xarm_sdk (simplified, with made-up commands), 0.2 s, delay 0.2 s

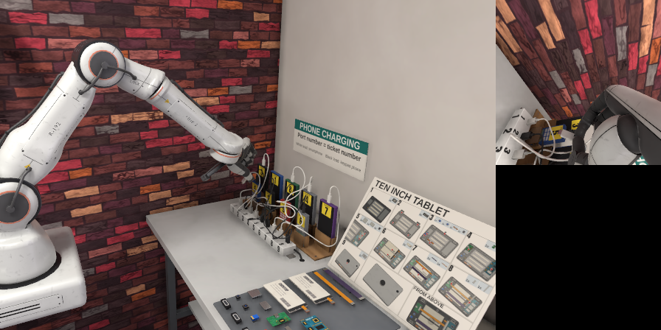R 779 203 176, 65 12 -75, 14 95 27, 0, tips 24 58 155, 26 77 157, 9 64 89, -15 61 80, -31 60 72. Base. Camera 134 -944 662, 46 83 -32, 88 -48 3
arm.set_servo_cartesian([779.3, 202.7, 175.8, 160.6, 37.2, 159.9])
arm.set_gripper_position(0)
arm.move_thumb(24.2, 58.0, 155.0)
arm.move_index(26.1, 77.2, 157.0)
arm.move_middle(9.2, 64.1, 88.7)
arm.move_ring(-14.6, 61.0, 79.6)
arm.move_little(-31.2, 59.7, 71.8)
base.move(0.0, 0.0, 0.0)

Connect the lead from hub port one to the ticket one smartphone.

arm.set_servo_cartesian([848.8, 216.8, 225.0, 170.4, 61.4, 169.1])
arm.move_thumb(26.3, 69.5, 148.5)
arm.move_index(28.1, 65.8, 150.5)
arm.move_middle(9.2, 63.5, 89.0)
arm.move_ring(-15.0, 61.4, 79.4)
arm.move_little(-30.5, 59.6, 71.7)
